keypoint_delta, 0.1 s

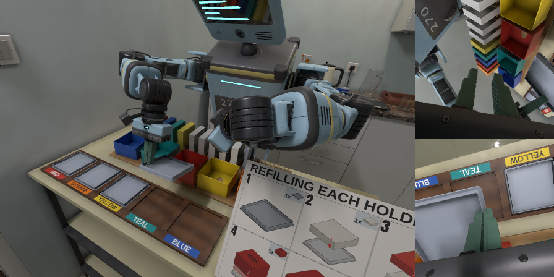R -161 362 495, -11 97 -24, -89 1 46, 1. L 42 243 479, -19 53 82, -59 61 -53, 22. Base. Camera 1339, 3 49 87, 100 -5 0

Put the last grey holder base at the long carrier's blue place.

R467540471511507533519506529 L512504528514501504524506498 B500500500
